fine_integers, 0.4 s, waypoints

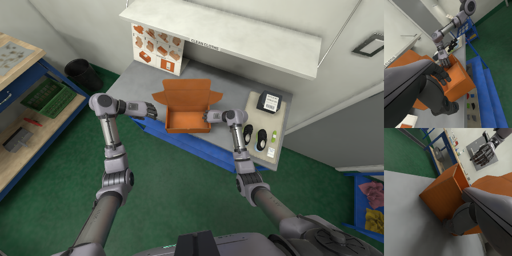R 552 -167 24, 41 11 -90, 9 98 16, 6, tips 15 40 122, 22 61 124, 5 62 125, -12 63 122, -32 67 109. L 544 182 167, 12 -18 -98, 10 98 -17, 52, tips 15 -13 125, 24 -80 126, 5 -80 126, -14 -80 122, -35 -80 109. Base. Head -8 69. Camera 215 -8 788, 36 -5 -93, -14 -99 0
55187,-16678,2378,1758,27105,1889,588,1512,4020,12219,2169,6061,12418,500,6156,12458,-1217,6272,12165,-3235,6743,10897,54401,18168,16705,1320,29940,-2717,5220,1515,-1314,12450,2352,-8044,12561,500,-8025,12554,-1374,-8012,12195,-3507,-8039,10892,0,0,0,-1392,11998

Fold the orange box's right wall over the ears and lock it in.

54945,-17298,2381,1872,27073,1865,0,1589,4746,11960,2160,5670,12296,500,5911,12359,-1219,6099,12067,-3253,6729,10897,54412,18174,16673,1320,29937,-2716,5222,1494,-1286,12458,2359,-8062,12562,500,-8038,12554,-1378,-7956,12197,-3511,-8014,10889,-2,3,1,-1385,11996
